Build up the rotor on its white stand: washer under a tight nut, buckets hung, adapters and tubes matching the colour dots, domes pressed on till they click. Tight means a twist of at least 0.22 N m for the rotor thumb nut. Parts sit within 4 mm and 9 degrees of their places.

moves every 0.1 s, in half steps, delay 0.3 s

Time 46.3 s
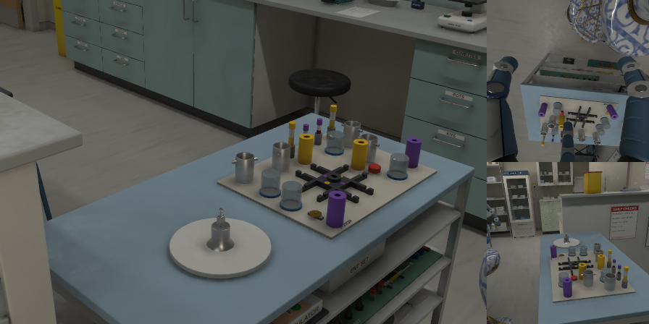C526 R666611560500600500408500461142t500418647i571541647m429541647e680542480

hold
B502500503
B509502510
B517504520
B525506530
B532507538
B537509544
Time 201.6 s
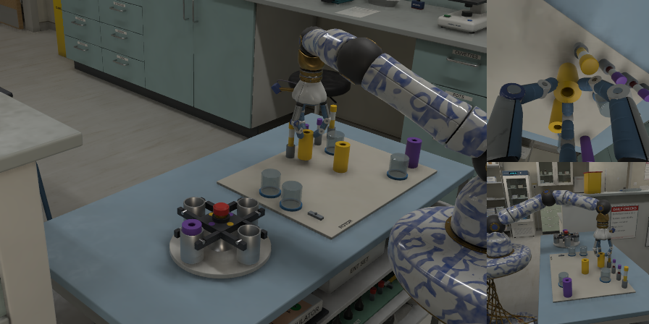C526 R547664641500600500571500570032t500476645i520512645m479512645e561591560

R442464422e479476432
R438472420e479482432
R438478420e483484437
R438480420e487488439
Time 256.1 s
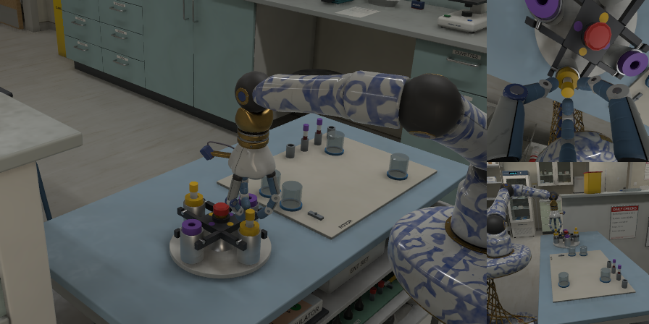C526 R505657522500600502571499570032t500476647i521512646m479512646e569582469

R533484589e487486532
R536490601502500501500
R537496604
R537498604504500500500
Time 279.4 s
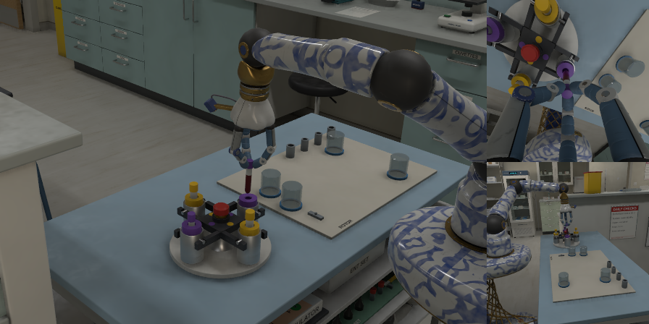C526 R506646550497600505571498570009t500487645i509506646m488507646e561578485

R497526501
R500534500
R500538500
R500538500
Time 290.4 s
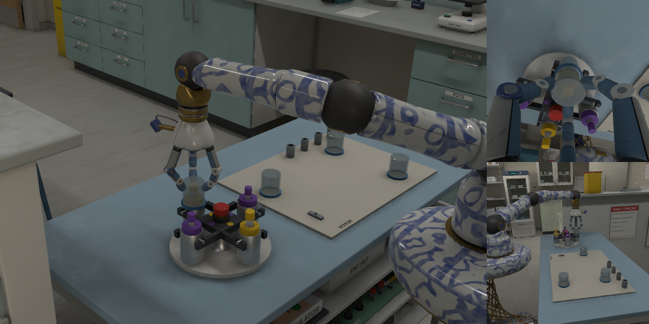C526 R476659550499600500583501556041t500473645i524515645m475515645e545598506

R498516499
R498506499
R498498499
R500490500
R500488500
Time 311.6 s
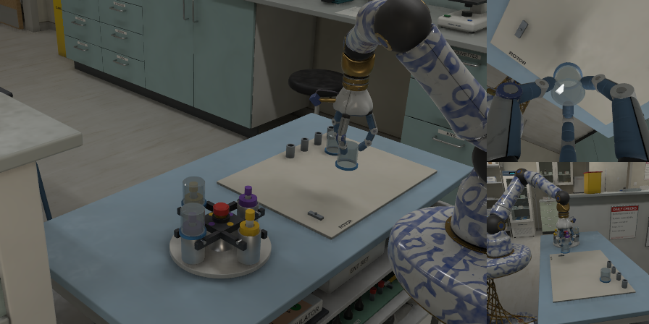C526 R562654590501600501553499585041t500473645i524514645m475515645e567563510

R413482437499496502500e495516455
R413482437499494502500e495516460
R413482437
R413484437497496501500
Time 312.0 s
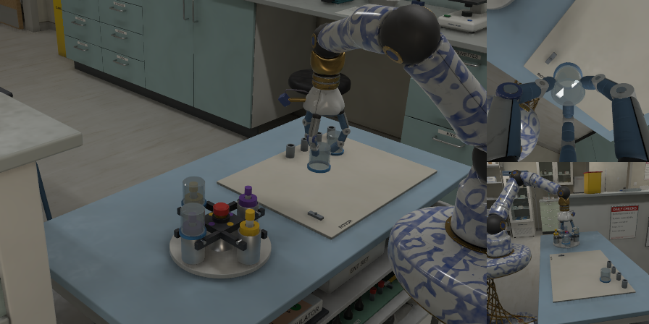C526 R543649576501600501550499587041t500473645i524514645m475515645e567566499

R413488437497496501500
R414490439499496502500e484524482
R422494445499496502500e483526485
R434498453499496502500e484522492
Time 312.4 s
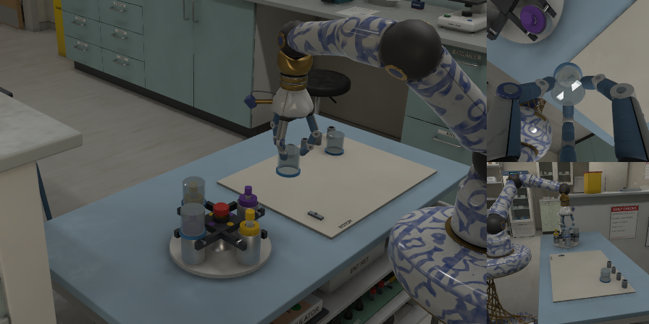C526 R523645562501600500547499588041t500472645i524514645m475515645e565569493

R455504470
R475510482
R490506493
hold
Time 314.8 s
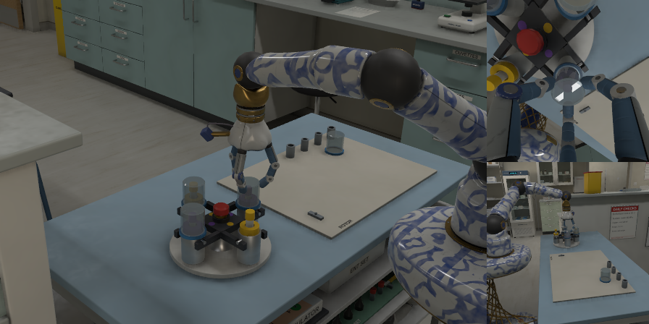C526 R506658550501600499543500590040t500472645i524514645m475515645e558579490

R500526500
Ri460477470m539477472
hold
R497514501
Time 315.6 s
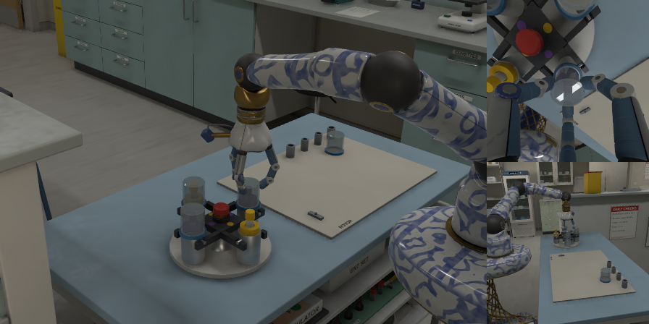C526 R506659550501600499543500590040t500472645i524514645m475514645e558580489

R500492500
hold
hold
R499498502
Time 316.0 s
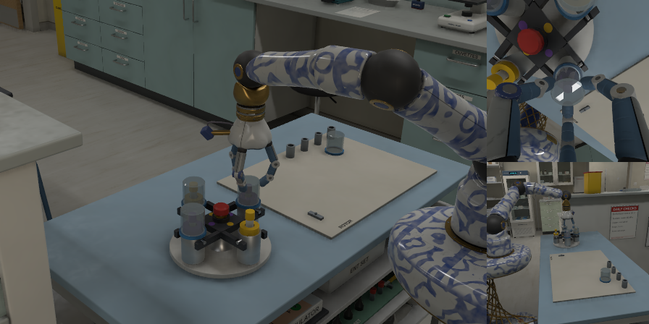C526 R506657550501600499543500590040t500472645i524514645m475514645e558579490

R496500503
R496504503
R499506502t500525489i468481480m532482481
R500504500t500509497i488493495m512493495
Rt500499500i500500501m500500501
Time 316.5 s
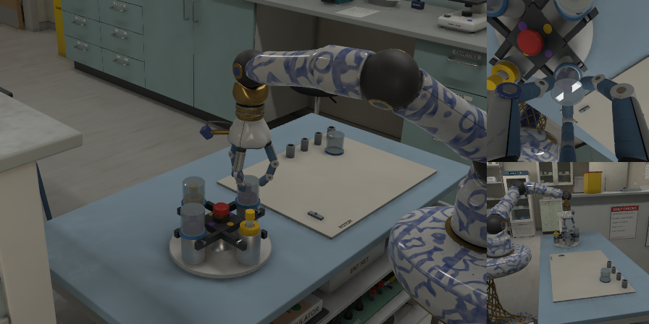C526 R505658550501600499543500590040t500472645i524514645m475514645e558579490

Ri501501500m499500500
Rt500499500i501501500m499501500
Rt500499499i501501499m499501499
Rt500495500i505503500m496502500
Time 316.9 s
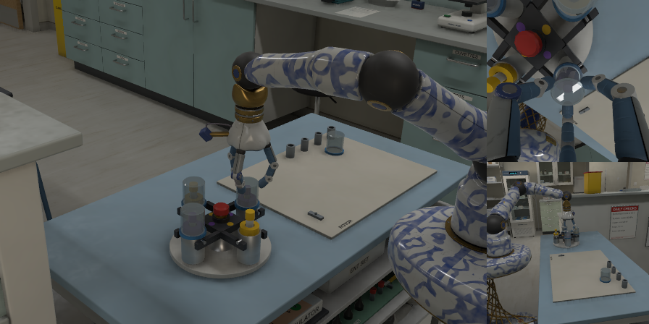C526 R505658550501600500543500590045t500470645i526515646m473515646e558580490

Rt500492501i507503500m495503500
Rt500494502i506503501m495503501
Rt500497501m497502501
hold
hold
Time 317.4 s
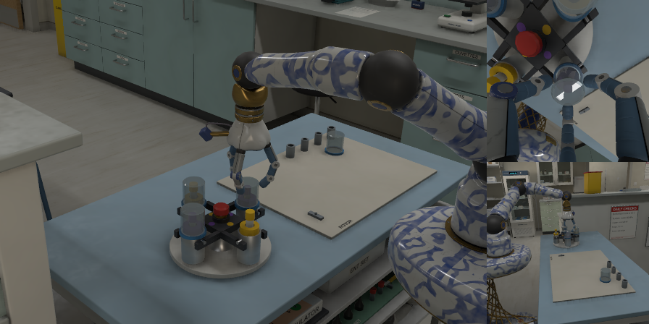C526 R505658550501600499543500590056t500464646i531518646m469518646e558580490

R502488501
R505474504t500499500i501500500m499500500
R514466522
R525464545
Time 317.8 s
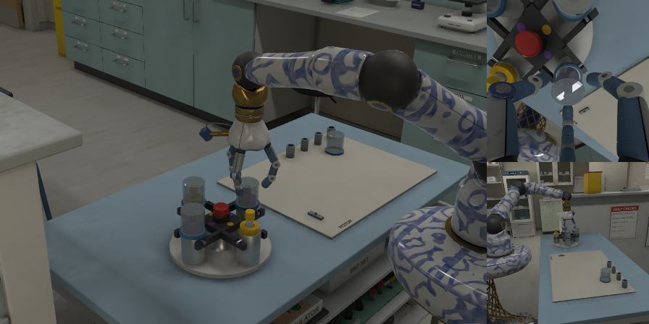C526 R505657550501600499543500590060t500462646i533519647m467519647e558579490

R539472567e501486531
R550482581500502500500e495490539
R552492587e496490547
R553498589e495492553
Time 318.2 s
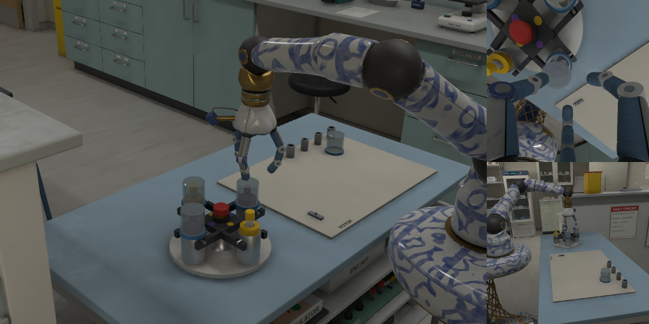C526 R511650559501600499543500590062t500461646i534519647m466519647e559575495

R553502589e492496554
R553504589e493500557
R553506589e493502561
R553508589e495504562
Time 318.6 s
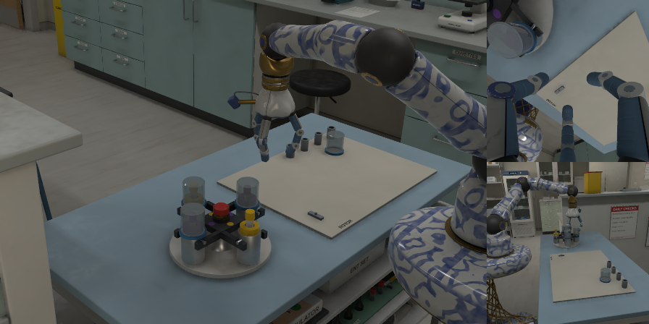C526 R522650579501600499544501590062t500461646i534519647m466519647e558573506

R554510587e496508564
R552512587e497512567
R552514587e500514571
R551514588e503516572
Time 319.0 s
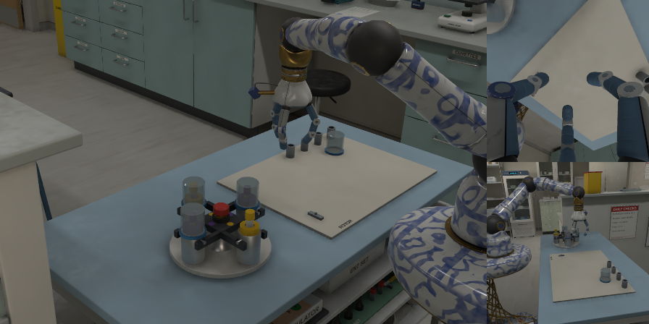C526 R534651598501600499544501590062t500461646i534519647m466519647e557575521

R553514589e507518574
R554516587e511520576
R552518587e513524575
R552520587e519528577
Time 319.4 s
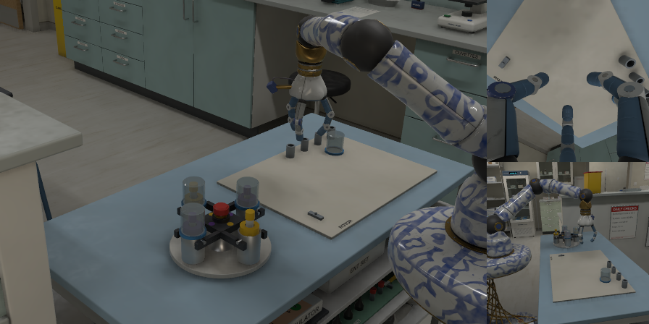C526 R546655617501600499544501590062t500461646i534519647m466519647e557578538

R552520587e525530578
R552522587e528536575
R553524585
R549526583
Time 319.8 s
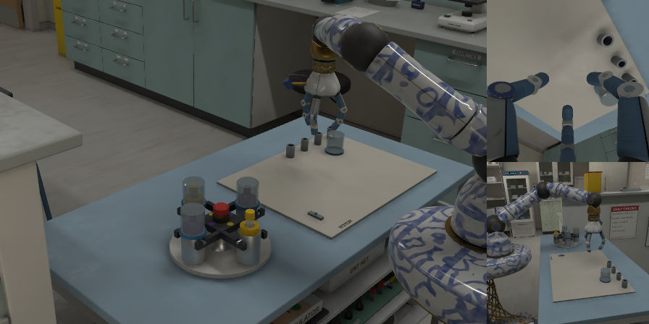C526 R558659636501600499544501590062t500461646i534519647m466519647e561585556

R543526573504502502500
R534526558
R522520537
R512516521
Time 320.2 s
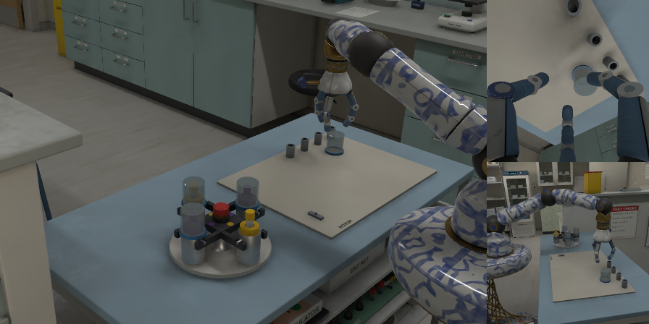C526 R569665654501600499545501589062t500461646i534519647m466519647e570594573

R505508509
hold
hold
hold
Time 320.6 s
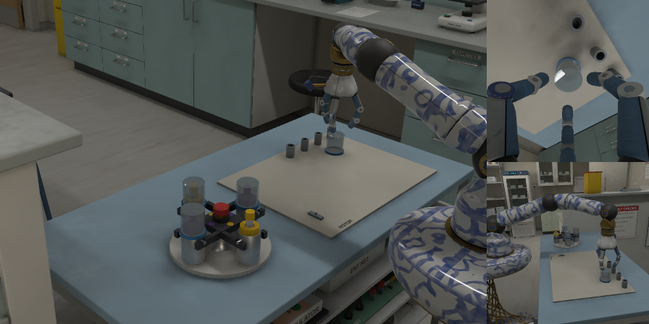C526 R572668660500600500545500589062t500461646i534519647m466519647e574598578

hold
R498508499500498500500
R498518499
R498528499
R500532500
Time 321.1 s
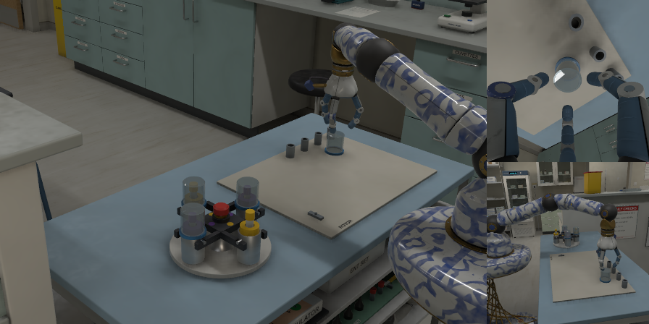C526 R572668660500600500545500589062t500461646i534519647m466519647e574598578

R500524500
R500514500e494512499
R500506500
hold
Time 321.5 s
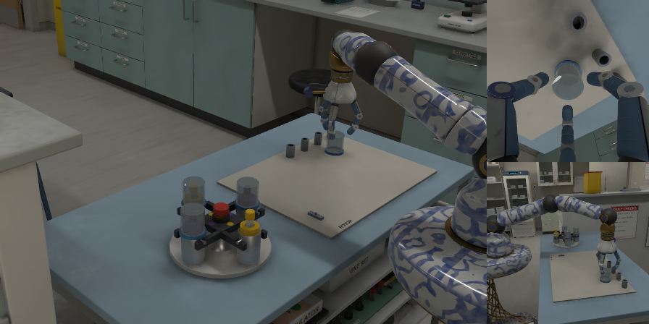C526 R572675659500600500544500590062t500461646i534519647m466519647e573600578

R500500500
Rt500505500i495497500m505498500
Rt500510500i490495500m510495500
Rt500511500i490494500m511494500
Rt500503500i495497499m505497499
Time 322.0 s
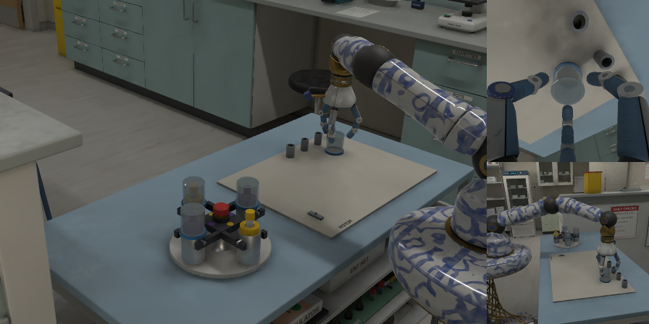C526 R572676659500600500544500590062t500461646i534519647m466519647e572601578

Rt500515495i481489491m519489491
Rt500528486i466480478m534480478
Rt500535480i459477469m541476469
Rm540477470
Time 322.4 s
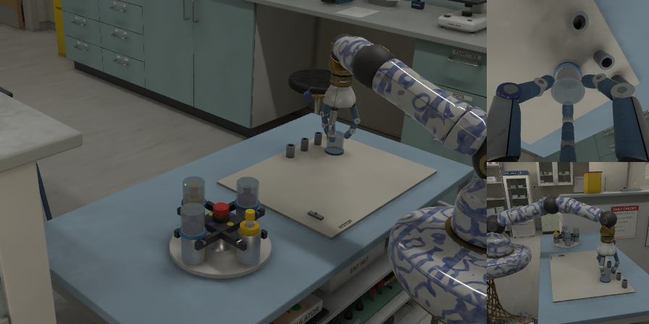C526 R572676659500600500544500590046t500469647i527515647m473515647e572601578

hold
Rt500532482m539476470
Ri459477470
hold
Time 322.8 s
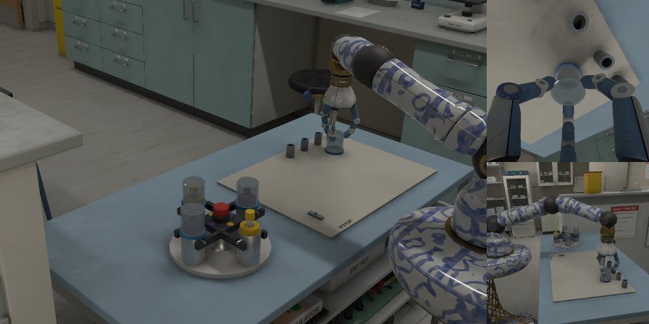C526 R572676659500600500544500590041t500472645i525514645m476515645e572601578

hold
R499486497
R497472492
R487458472
R477448447500502500500
R466448426i459478470m538474471
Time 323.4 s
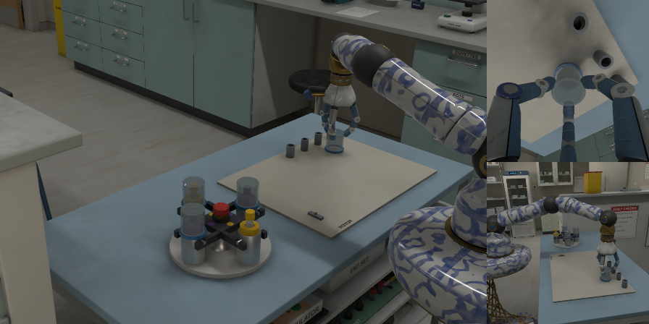C526 R572673659500600500544500590041t500473645i525514645m476516645e572599577

R462454418498502499500e462450422
R460460412498504499500e464456417
R457466409498504499500e469458412
R456468406498504499500e475462413
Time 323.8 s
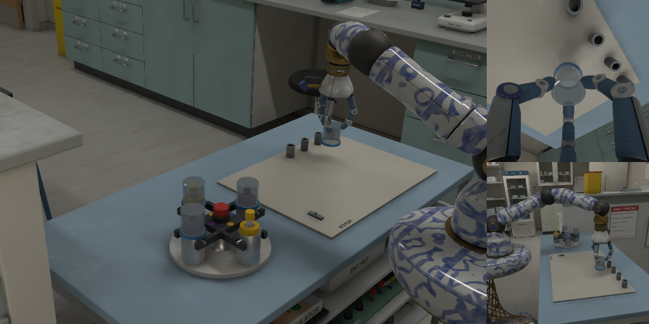C526 R565663645500600501545499589041t500473645i525515645m475515645e565588563

R456470406498504499500
R456472406498504499500
R456474406
R456476406498504499500e496478416
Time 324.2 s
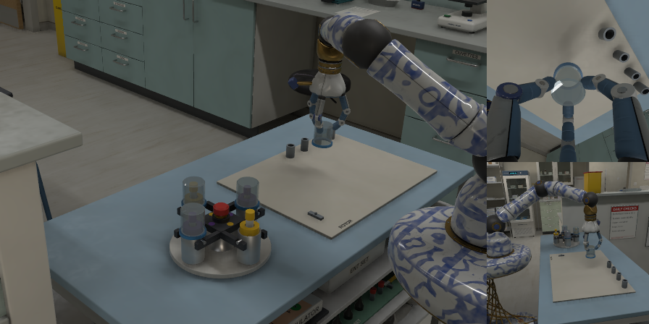C526 R555656625500600501548499588041t500473645i525515645m475515645e559578543

R456478406e497484417
R455478403498504499500
R457480404
R456480406498504499500
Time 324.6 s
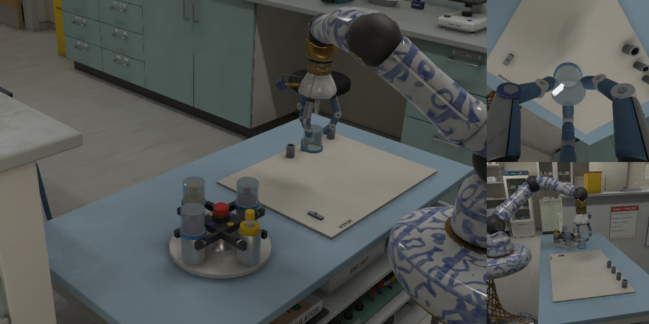C526 R545650604499600501550500587041t500473645i525515645m475515645e559572524

R456482406498504499500e510494427
R455482403498504499500e510500427
R455484403
R456486406498502499500
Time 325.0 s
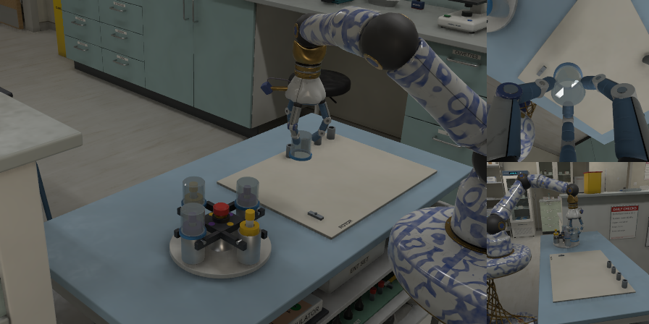C526 R535646584500600501552500585041t500473645i525515645m475515645e562569506

R456486406498504499500m539476470
R456488406498504499500e516508443
R456490406e515512445
R456490406498504499500e515512450
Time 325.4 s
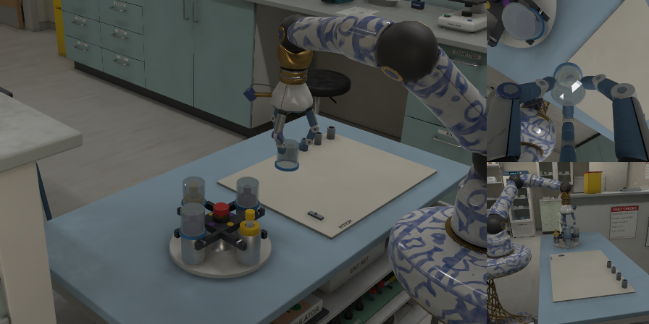C526 R525643563500600501555499584041t500473645i525515645m475515645e566569492

R456492406e515512454
R457496404497502501500e513514458
R458500407499504502500
R463506418
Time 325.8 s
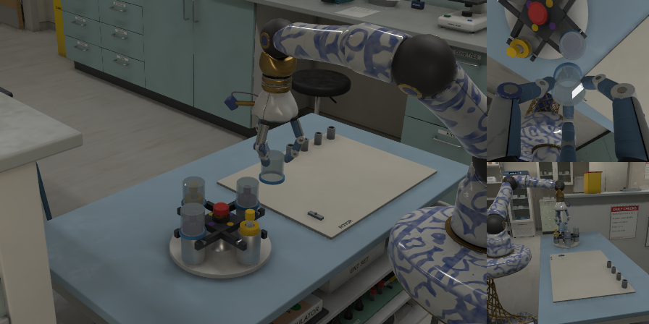C526 R515641542501600501557499582041t500473645i525515645m475515645e569572480

R469510434
R480512457497502501500
R491514478
R495510491
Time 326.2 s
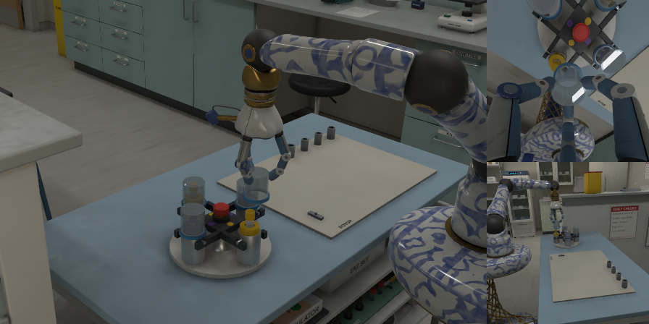C526 R507642524501600501558499581041t500473645i525515645m475515645e571575473

hold
hold
hold
R501506503
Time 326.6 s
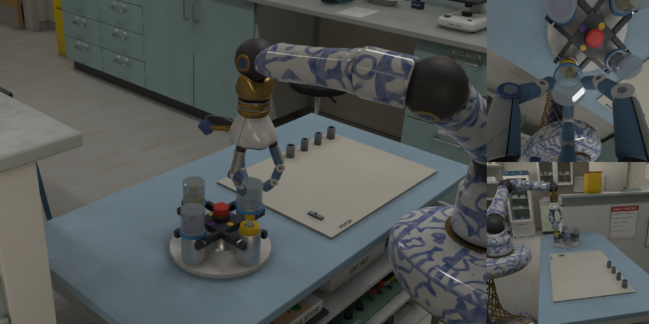C526 R505644521500600500559500581041t500473645i525515645m475515645e571576472

R501516503501500498500
R501526503
R502534501e493518492
R502538501e492520489
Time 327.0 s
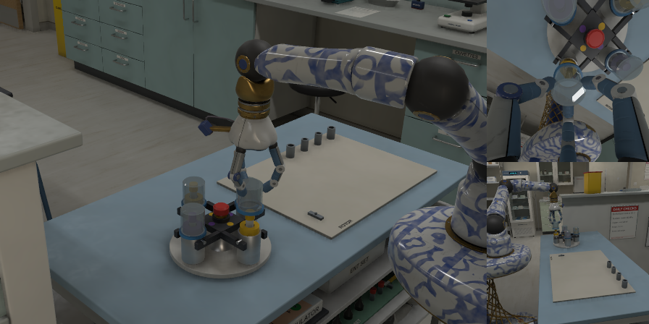C526 R505646521501600500559500581041t500473645i525515645m475515645e570577472

R500536500
R500526500
R500516500
R500510500
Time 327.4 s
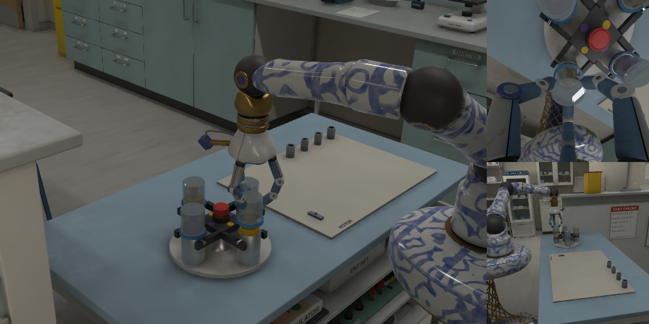C526 R505654521501600500559499581041t500473645i525515645m475515645e569581470

R502510501
R502512501
R500510500
hold
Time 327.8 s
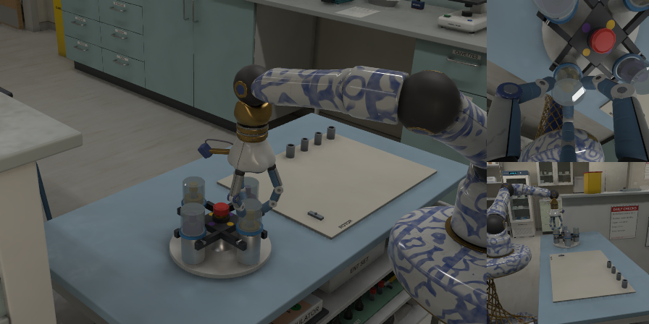C526 R505657521501600500559499581041t500473645i525515645m475515645e568582470

hold
R500500500
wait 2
R502506501
R502512501
R500518500
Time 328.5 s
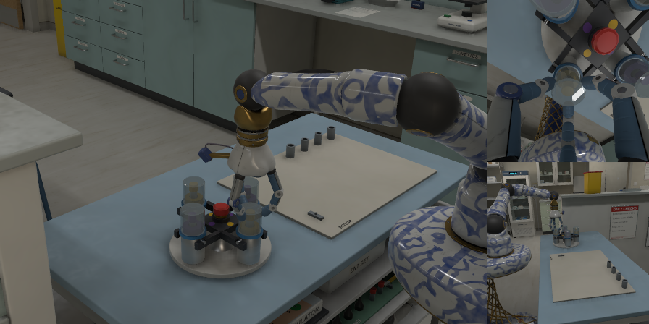C526 R505658521501600500559499581041t500473645i525515645m475515645e568582470

R500524500
hold
hold
R500512500
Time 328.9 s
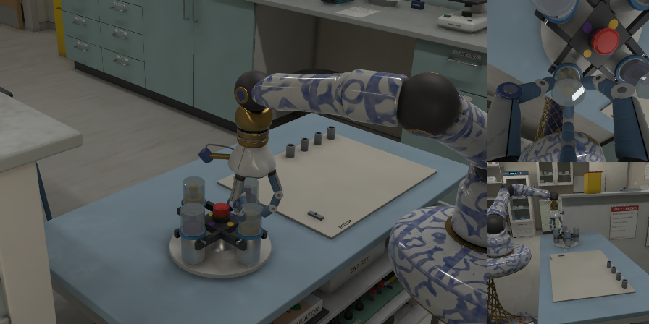C526 R505659521501600500559499581041t500473645i525515645m475515645e567582470

R500504500
R500494500
R500486500
R502486501
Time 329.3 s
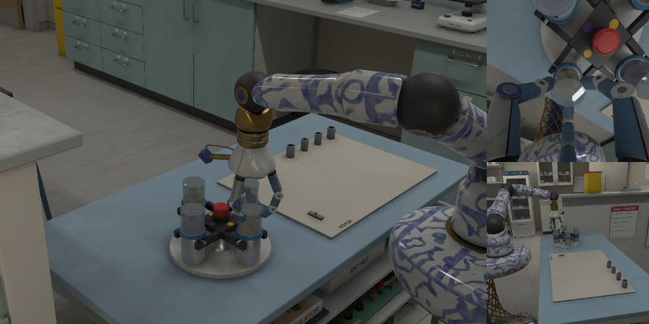C526 R505659521501600500559499581041t500472645i525515645m475515645e568582470

R502492501
hold
hold
hold
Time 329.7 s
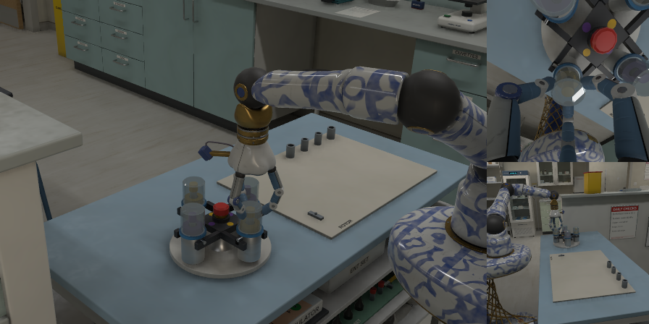C526 R506657521501600500559499581041t500472645i525514645m475515645e568581470

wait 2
R500500500
R500504500
R500508500t500525488i468481480m532481480
R500506500t500509497i488493496m512493496
Rt500499500i500500501m500500501e497508496
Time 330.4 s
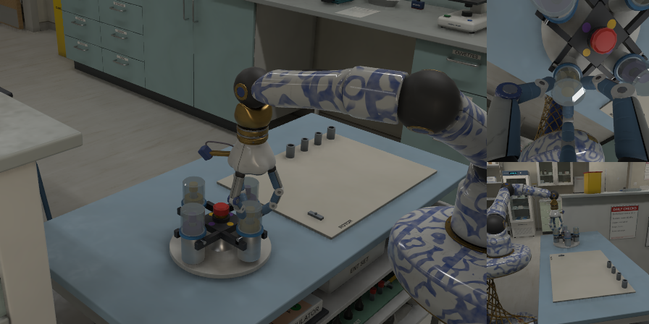C526 R505658521501600500559499581041t500472645i525514645m475515645e568581470

Rt500499500i500501500m499500500
Rt500499499i500501499m499500499
Rt500499499i501501499m499500499
Rt500495500i504503500m495502500
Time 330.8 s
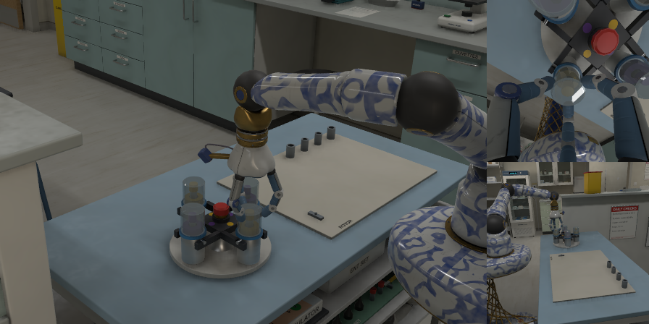C526 R505659521501600500559499581045t500470645i527515646m474516646e568583470

Rt500493501i506504500m494503500
Rt500494502i505503501m495503501
hold
hold
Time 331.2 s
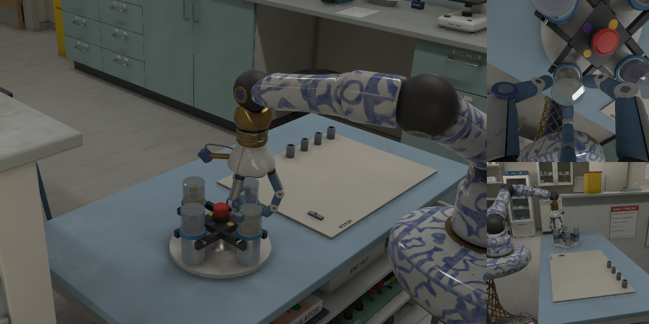C526 R505659521501600500559499581054t500465645i530518646m470517646e568583470

hold
R500488500
R499472502
R492454507
R482440514t500497500i503501500m497501500
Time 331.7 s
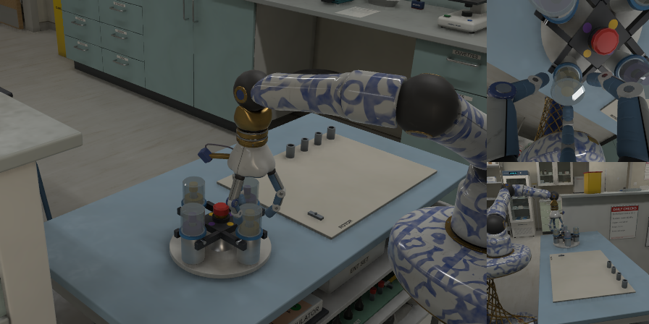C526 R505658521501600500559499581061t500462646i533519647m467519646e568582470

R467430524t500491500i508504500m492504500
R453426533t500486500i512507500m488507500e469496552
R448426540t500483500i515509500m485509500e463502560
R448430540t500483500i516509500m484509500e461502568
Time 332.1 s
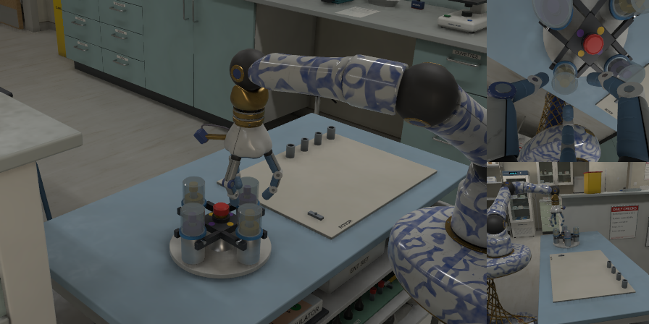C526 R501645524501600500559499581066t500459647i535520647m465520647e567579475

R454440536499500502500t500483500i516509500m484509500e466502568
R461452530t500482500i516509500m484509500
R473468520t500482500i516509500m484509500
R483482512t500486500i512507500m488507500
